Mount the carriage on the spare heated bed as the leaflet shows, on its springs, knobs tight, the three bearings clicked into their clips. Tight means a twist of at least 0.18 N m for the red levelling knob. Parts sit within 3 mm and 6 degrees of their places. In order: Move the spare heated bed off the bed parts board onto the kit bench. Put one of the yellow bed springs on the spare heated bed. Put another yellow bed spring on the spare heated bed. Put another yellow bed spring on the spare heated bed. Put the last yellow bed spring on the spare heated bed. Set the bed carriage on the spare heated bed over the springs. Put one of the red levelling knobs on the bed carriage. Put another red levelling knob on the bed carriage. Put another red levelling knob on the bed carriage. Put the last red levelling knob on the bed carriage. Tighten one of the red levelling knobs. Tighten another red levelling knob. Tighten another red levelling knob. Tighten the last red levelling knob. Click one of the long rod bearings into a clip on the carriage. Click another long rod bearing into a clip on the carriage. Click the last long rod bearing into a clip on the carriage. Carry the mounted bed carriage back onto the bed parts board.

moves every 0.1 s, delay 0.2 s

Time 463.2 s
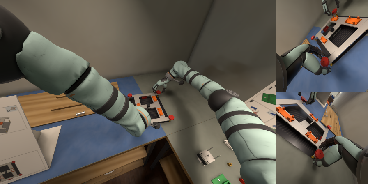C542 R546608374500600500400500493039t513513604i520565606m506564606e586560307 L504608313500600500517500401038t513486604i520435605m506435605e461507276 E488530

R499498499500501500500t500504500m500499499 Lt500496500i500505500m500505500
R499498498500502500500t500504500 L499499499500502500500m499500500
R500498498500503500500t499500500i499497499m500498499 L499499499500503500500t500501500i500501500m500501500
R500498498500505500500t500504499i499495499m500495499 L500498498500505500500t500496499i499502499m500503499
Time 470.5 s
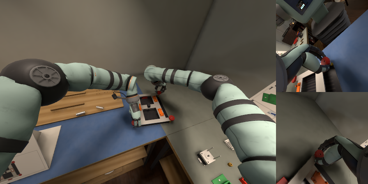C542 R546608373500600501595500533025t511520604i520556605m506558606e574548311 L504608313501600500458500591024t513479604i520442605m505443605e456529285 E488530

Rt502507499i499498500m500496499 Lt500490498i499505499m500504499
R499498499499499500500t500503500i500499500m500499500 L499498497500499500500t500496500i500502500m500501500e495506502
R500498499499495500500t499500500i500501500m500501500 L499498498500495500500t500501500i500499500m500499500e491507503
R500498498500477500500t500499500m500501500 L499498498500479500500i500498500e479500502
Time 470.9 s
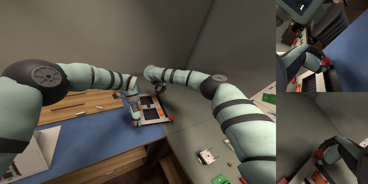C542 R546608373500600501595500532025t513520604i520557605m506558606e574548311 L504608313500600500459500591024t513479604i520442605m505443605e457528285 E488530

R500498498500456500500t500499500i500502500m500502500e538501491 L499499498500461500500t501501500i500498500m500498500
R500498498500445500500t500498500i500503500m500503500 L499498498500452500500t501502500i500497500m500498500
R500498498500443500500t499496500i500506500m500506500 L499497498500450499500t501505500i500495500m500494500
R500498498500443501500t500495500i500506500 L500497498500450499500m500494500
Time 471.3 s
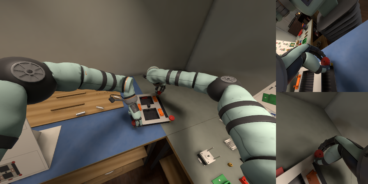C542 R546608373500600500578500563029t513517605i520558605m506559606e583548309 L504608312499600500433499574028t512482604i520440605m505442605e448527286 E488530

R500498498500442501500t500497500e534503481 L499498499500450499500t500503500
R500498498500444501500 L499498499500451499500
R500498498500446501500 L499498499500453499500
R500498499500448502500 L499498499501454500500
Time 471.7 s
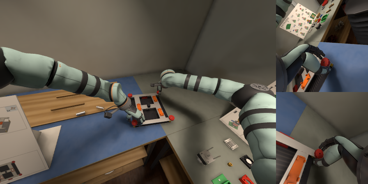C542 R546608373501600499503501600039t512513605i520564605m506565606e601549301 L504608312500600500400500508038t513486604i520436605m505435605e438517282 E488530

R500498501501448502500 L499498499501454500500
R500498500501447501500 L499499499501453500500
R499498499500445501500 L498499499500451500500
R498498499500448501500 L498498499500450500500e543491489
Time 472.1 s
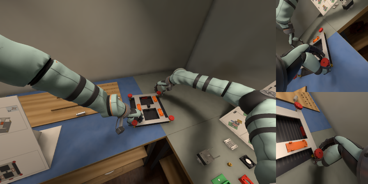C542 R546608374501600500430501572039t512513605i520565605m506565606e605554299 L504608313500600500419500442038t513486604i520435605m505435605e444507277 E488530

R497498498500457501500 L498498500501450501500e533501495
R497497498500471500500 L498499498501454501500e520509502
R498497498500487500500 L498499497500462501500e511513506
L499499497500475501500e505512507
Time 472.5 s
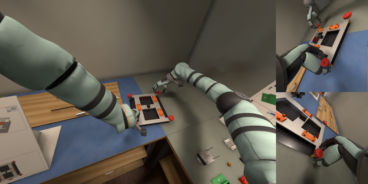C542 R546608374500600501400500505039t512513605i520565605m506565606e591561305 L504608313501600500480500402038t513486604i520435605m505435605e460503273 E488530

L500498497500489501500
hold
hold
hold
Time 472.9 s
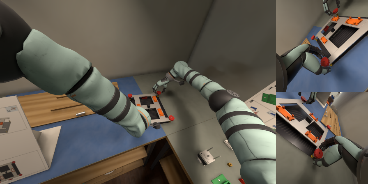C542 R546608374499600501400499493039t512513605i520565605m506565606e586561307 L504608312500600500519500402038t513486604i520435605m505435605e463506275 E488530

hold
Rt500504500i500497500m500496499 L499499499t500496500i500503500m500503500
R500499497t500506500i500495500m500494499 L498500499t500494500i500505500m500505500
R500499496500501500500t500506500i500495500 L498500499501501500500i500505500m500505500
R499498497500502500500t500505500i500495500m500495500 L499499499500502500500t500495500i500505500m500505500
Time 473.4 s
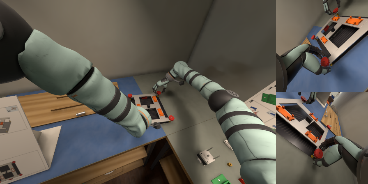C542 R546608374500600501400500493038t513514605i520564605m506565606e586561307 L504608312500600500519500402037t513486605i520436605m505435605e463506275 E488530

R499498498500503499500i500499500m500499500 L500498499500503500500t500499500i500501500m500501500
R499498498500505500500t501508498i499497499m500497499 L499498499500505500500t500494499i499503500m500503499
R500498498500512500500t501514496i499494498m499494498 L499498499500512500500t501487497i499505499m500505498
R500498499500522500500t502516495i499493498m499493497 L500498499500521500500t501484496i499508498m500507498
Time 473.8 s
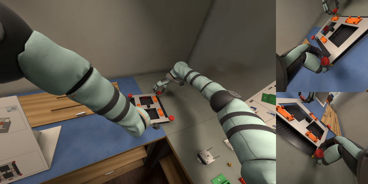C542 R546609373500600500400500496028t513519605i520559605m506559605e588561307 L503608313500600500516500401028t513481605i520441605m505441605e462507275 E488530

R499498499500535500500t501513497m500493498 L499498499500535500500
R499498499500547500500t501514497i499493499m500492498 L499498499500547499500t500484496i499509498m500507498
R499498498500551500500i499492499e525477487 L498499499500552499500m500507498e456510506
R499497498501551500500t502515496 L498499499500552499500t500485496
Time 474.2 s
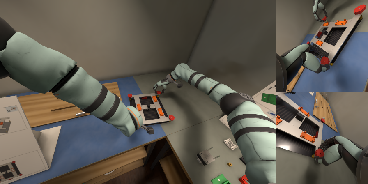C542 R546609373501600500404501529024t513522604i520558605m505559605e597560302 L503608313499600500483500402024t514479604i520441605m505442605e452508278 E488530

R500498498501550501500t502515496i499493499 L499498499500551499500t500486496
R500499499501550501500t502512497i499495499m500493498 L499498499500551499500t500488497i499508498m500506498
R500498499500551500500t502511497m500494498 L500498499500552500500t500489497
R499498500500553499500t502510498i499496499 L499498499500553500500t500490497
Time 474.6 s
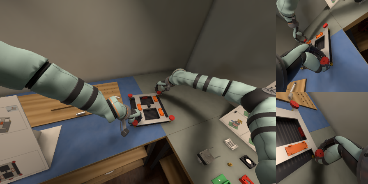C542 R546608373500600500452501588024t512521604i520558605m505559605e605549298 L504608313500600500418500443024t513478604i520441605m505442605e440510279 E488530

R499498500501553499500t502509498 L499499500500553500500i499507498m500505498
R498497500501553499500m499495499 L499499500500554500500t500489497e514529514
R499498500500553498500 L499498499500554501500t500487497
R499498499499553498500e449497518 L498499499500552501500t500484496i499508498m500506498
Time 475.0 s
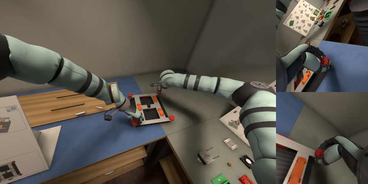C542 R546608373499600500528501596025t512521605i520558605m506558605e596548303 L504608313500600501402500519024t513479604i520442605m505442605e447513281 E488530

R499497499500546499500 L500499499500545501500t501484496m500507498e520533510
R498497499500536498500 L501498499500536500500e512532509
R498497498500522498500 L500498499500522500500
R498497498500508499500
